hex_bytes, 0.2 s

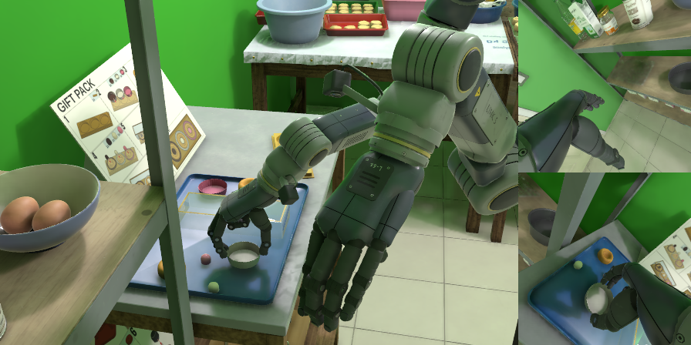R -55 688 916, 0 100 0, -100 0 5, 56, tips 15 10 125, 24 82 125, 6 81 125, -9 40 61, -21 39 55. L 75 424 507, 0 100 0, 70 0 71, 96, tips 15 12 123, 21 -106 124, 4 -106 125, -13 -107 122, -28 -104 102. Base. Camera 726, -2 50 87, 100 4 0

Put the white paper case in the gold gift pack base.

79E7EC6DF8008008009218008008008008008008008008007F47FF7EA7FD80E7ED800800800800800800000800800800800800800800800800800800800800800800800800800
